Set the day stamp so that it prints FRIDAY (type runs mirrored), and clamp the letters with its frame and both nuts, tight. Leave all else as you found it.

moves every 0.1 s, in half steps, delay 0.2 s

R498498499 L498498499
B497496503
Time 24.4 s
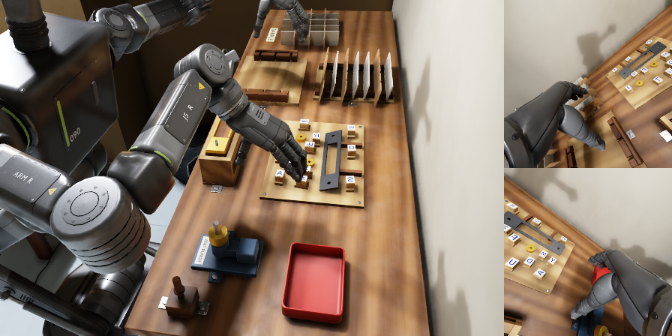C541 R501636409500600500596500474096t515488623i521606624m504606625r487607622l472604602e447602342 L511619511500600500404500526096t515512623i521394624m504394625r488393622l472396602e449618567

B489485510
B480473518
B474465523
B474466522
B481475517
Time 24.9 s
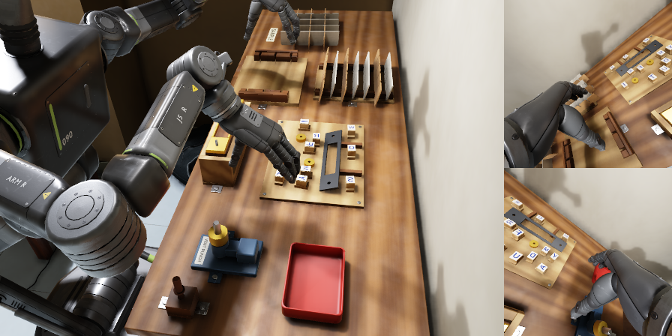C541 R494636407500600500597500478096t515488623i521606624m504606625r487607622l472604602e442601338 L499619510500600500403500522096t515512623i521394624m504394625r488393622l472396602e435618563

L506504505
hold
hold
hold
R492494494
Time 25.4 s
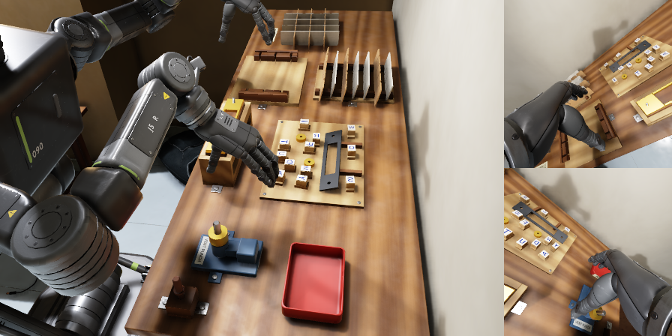C541 R489637406499600500598501481096t515488623i521606624m504606625r487607622l472604602e440602336 L492620509499600500402500519096t515512623i521394624m504394625r488393622l472396602e425618560

hold
hold
hold
hold
hold
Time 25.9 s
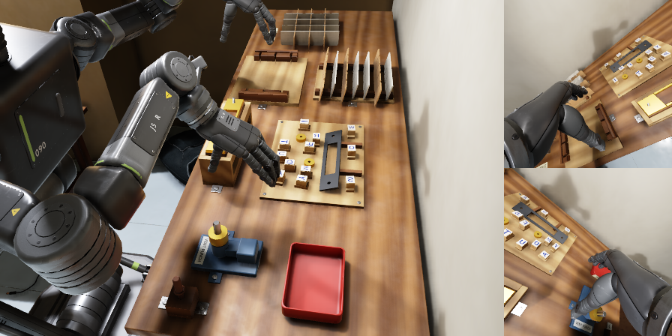C541 R488636405500600500598500481096t515488623i521606624m504606625r487607622l472604602e440602336 L491619508500600500402500519096t515512623i521394624m504394625r488393622l472396602e425618560

hold
Lm500502500
Li498500500m500519499r500511501l500502501
Li496500500m500544485r500542494l502524507
Li495500500m501555462r502564467l506554496
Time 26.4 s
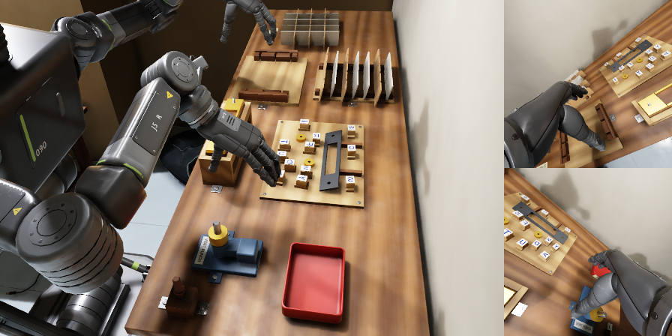C541 R489636406500600500598500481096t515488623i521606624m504606625r487607622l472604602e440602336 L491619508500600500402500519096t515512623i521394624m504399625r488395622l472396602e425618560

Lm502542456r503552448l507562468
Li498500500m502518468r502523455l504538454
Lr501503476l501512464
Lm501501494l500500484
Li500501500m500501496r500500496l501500495
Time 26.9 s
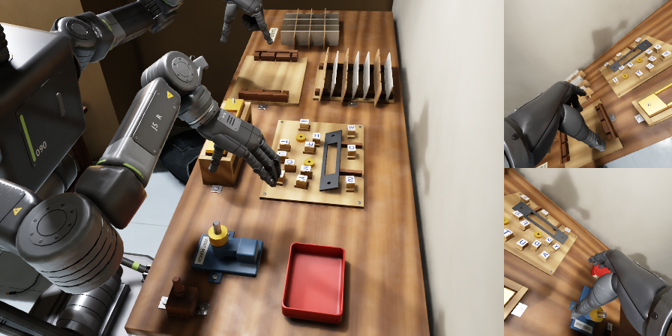C541 R489636406500600500598500481096t515488623i521606624m504606625r487607622l472604602e440602336 L491619508500600500402500519072t515512623i516395624m506456579r490460570l478461566e425618560

R497488495 L504498488t500494501i500506501l501500497
R496474489 L515498471t500489501i500511501m500500498
R494466475 L531498448t500488501i500515501
R493466461 L546496424t500487500i500514500e581510447
R488470444 L556496409500502500500t500487500i500513500e586500438
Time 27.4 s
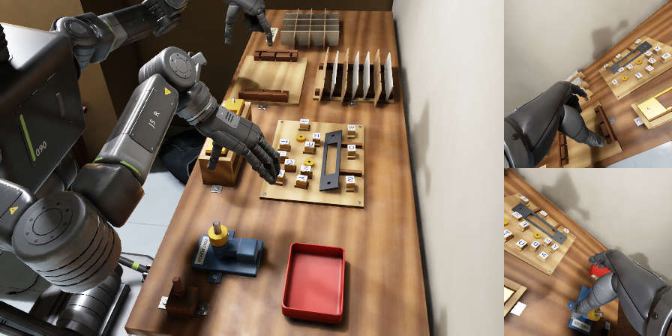C541 R488633404500600500598500481096t515488623i521606624m504606625r487607622l472604602e439601335 L493619505500600500402500519059t515504624i516404625m506457574r490460566l479461560e429619558

R484470433 L561494402t500487500i500513500e583486436
R483476422 L562500401t500487500i500513500e579490430
R482478414 L561500402t500488500i500512500
R481482405 L559512404500502497500t500490500i500504500
R478484400e429504432 L558524406t500492500i500504500
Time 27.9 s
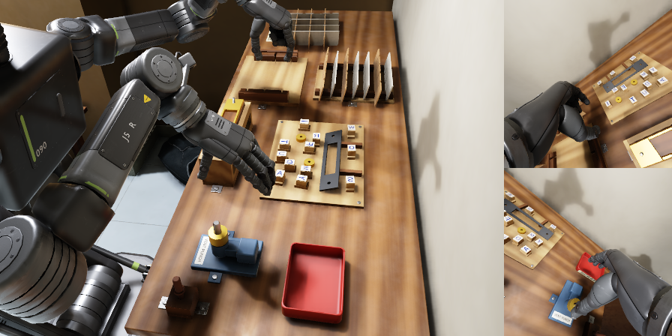C541 R485626386500600500598500481096t515488623i521606624m504606625r487607622l472604602e429599321 L510620480499600500402499520026t515483624i516427625m506456574r490460566l479461560e453619537

R477486394e423504436 L553546415t500497499i500506499l500500499
R477488394e420506440 L546564424500502500500t501483495i502522494m500500497r500500498l500500498
R479490398 L535588441t500501500i499500500m499500500r500500501l500499500
R481490405 L527598457t501487497i501509497m500500499r500500499l500499499
R482494411 L516606474t499507502i498489503m500500502r500500501l500500501
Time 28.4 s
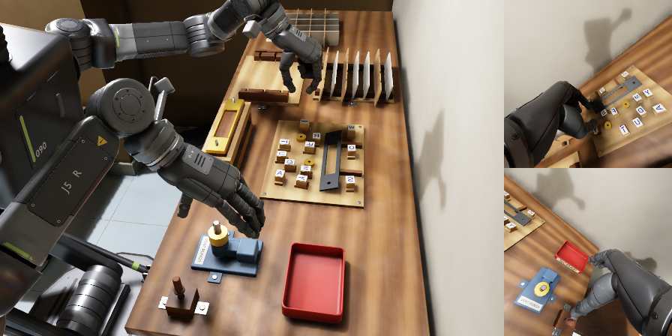C541 R480624363500600500598500481096t515488623i521606624m504606625r487607622l472604602e413600308 L522630460499600500402499522005t516470622i516442622m507457573r490460565l479461559e462622523

R484494421 L508596486i499493502e483558496
R486496432 L503574497500502497500t499508502e483548499
R487496443 L500546500e487530503
R491496460 L499520502
R494496475 L499510502
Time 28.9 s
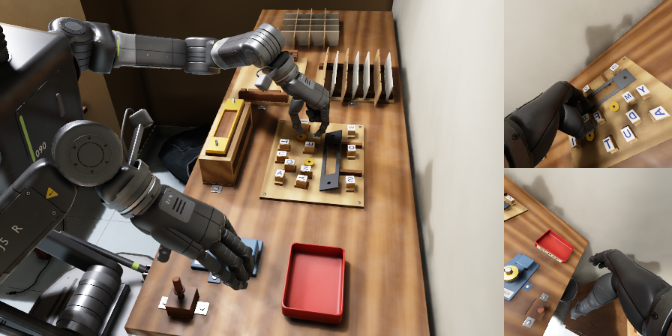C541 R476623341500600500598500481096t515488623i521606624m504606625r487607622l472604602e394603299 L525654455500600500403500523016t515475624i515432626m506457574r490460566l478461560e459636520

R497498487
hold
R497498500
hold
hold
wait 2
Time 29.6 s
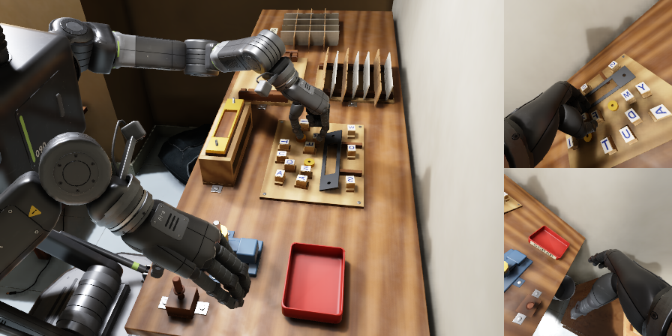C541 R475623337500600500598500481096t515488623i521606624m504606625r487607622l472604602e392603298 L525655455500600500403500523016t515475624i515432626m506457574r490460566l478461560e459636521

R497496503 L496496502
hold
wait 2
L499514502
L500530503t500497500i500503500
L499536504t500495500i500506500
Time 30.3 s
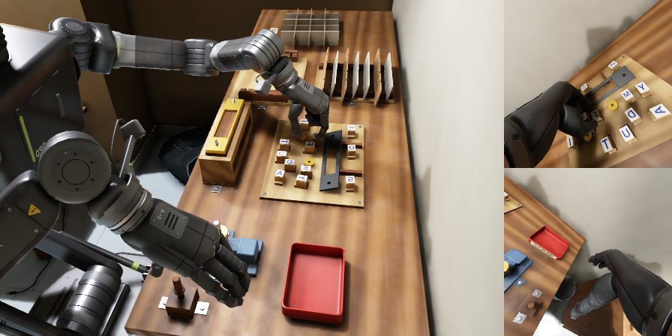C541 R475622337500600500598500481096t515488623i521606624m504606625r487607622l472604602e392603298 L525656455500600500403500523016t515475624i515432626m506457574r490460566l478461560e459637521

L499526504
L499514502t500496500i500506500
R497496500 Lt500501500
Lt501495499i501507498m500500499r500500499l501500499
L497500500t501488497i502512496m500500497r500500497l501500497
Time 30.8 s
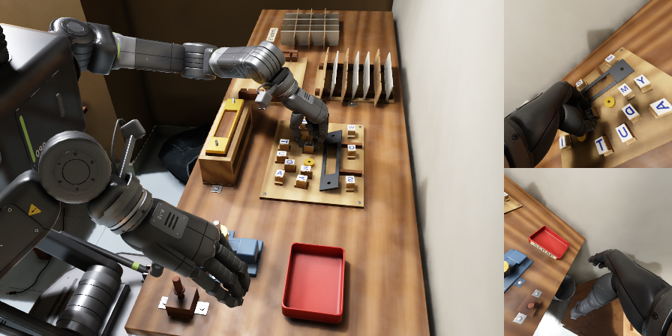C541 R475622337500600500598500481096t515488623i521606624m504606625r487607622l472604602e392603298 L525662455500600500403500523010t515472624i515437626m506457574r490460566l478461560e457639522

Lt502482495i503516494
Lm500500497r500500497l501500497
Lt502481494i503516494m500500497r500500497l501499497
Lm500500497
L499494502m500500497r500500497l500500498
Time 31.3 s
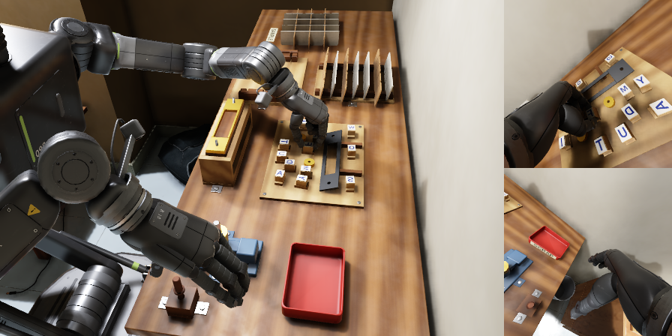C541 R475622337500600500598500481096t515488623i521606624m504606625r487607622l472604602e392603298 L525662455500600500403500523008t515471624i516439625m506456571r490460562l479461556e457639521

L499478502t502483495m500500497r500500497l500500498
L499456502
L494426501500498500500m500500497r500499498l500499498
L486406499
L468398495m500500497r500499498
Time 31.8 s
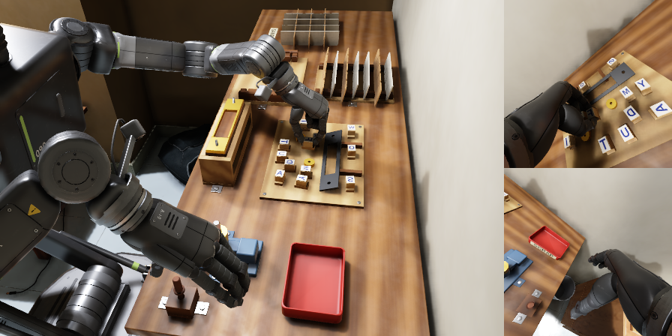C541 R475622337500600500598500481096t515488623i521606624m504606625r487607622l472604602e392603298 L525655455500600500403500522008t515470624i517439625m507456566r490460558l479460553e459636521

L447404493500498500500
L422424491t503482495m500499498r499499499l500499499e509470505
L404444489e502476510
L394468489500498500500e497470523
L388482486r500498499e495456532
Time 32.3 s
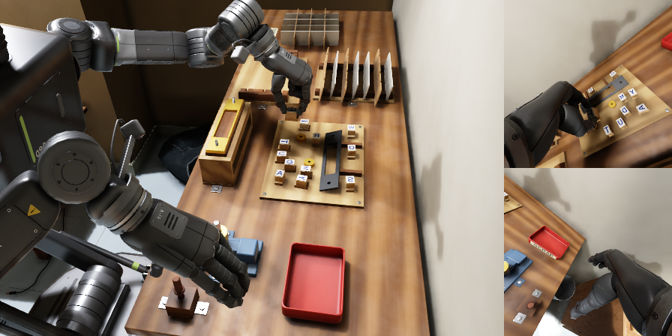C541 R475622337500600500598500481096t515488623i521606624m504606625r487607622l472604602e392603298 L510634453500600500402500521008t515470624i517439625m507455563r490459556l478459551e462628521

L385496487e494444533
L385500487500498503500e496440527
L395504487e499442517
L409508488e501450508
L444514493e499468507
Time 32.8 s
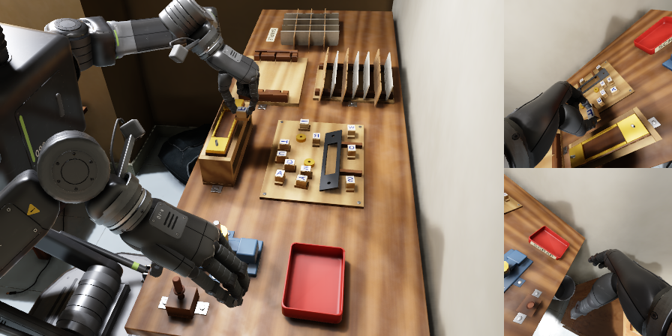C541 R475622337500600500598500481096t515488623i521606624m504606625r487607622l472604602e392603298 L483632450501600500402501519008t515470624i516439625m507455563r490457556l478459551e461615528

L474516497e497482507
L493512499e497490507
L497504500e498490506
R497498503 Le499492502
hold
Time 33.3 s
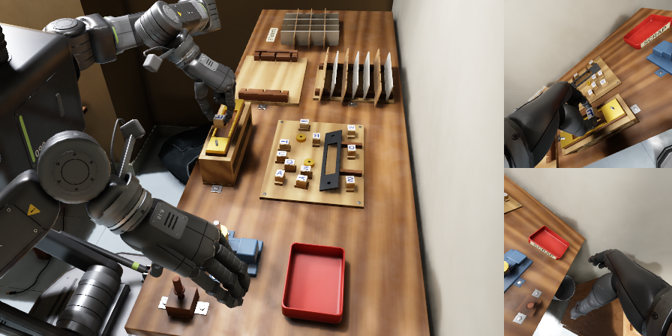C541 R475622337500600500598500481096t515488623i521606624m504606625r487607622l472604602e392603298 L475635449500600500402500519008t515470624i516439625m507455563r490457556l478459551e460610529

L499498502
hold
hold
L499504504500496500500
L501512506500494500500e497494507
L501522506e493490512
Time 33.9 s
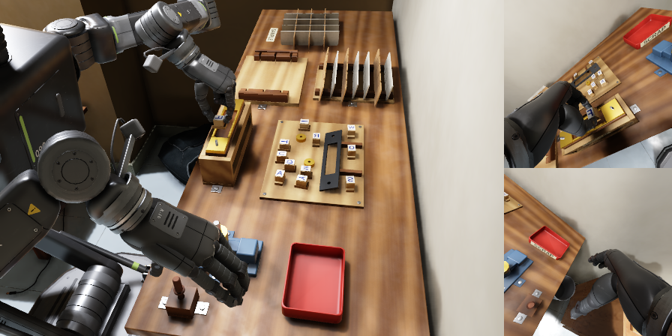C541 R475622337500600500598500481096t515488623i521606624m504606625r487607622l472604602e392603298 L475635449500600500402500519008t515470624i516439625m507455563r490457556l478459551e460609529

L499526504498498499500e492498509
L497524503e495508503
L497518500e499508502
L500508497500500500500
L498504496
